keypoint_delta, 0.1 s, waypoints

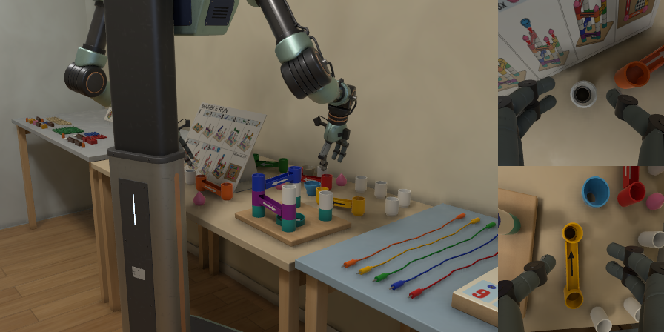R 258 412 1567, -4 94 33, 66 -22 72, 57, tips 0 -38 145, 12 37 147, -12 37 146. L -227 471 1831, 49 87 8, 15 0 -99, 57, tips 0 38 145, 12 -37 147, -12 -36 146. Base. Camera 566, 0 26 96, 100 1 0

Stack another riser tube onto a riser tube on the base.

R524510509501495527517497495t500500500i500500500m500500500 L499500500501499495500500504t500501500i500500500m500500500 B499500500
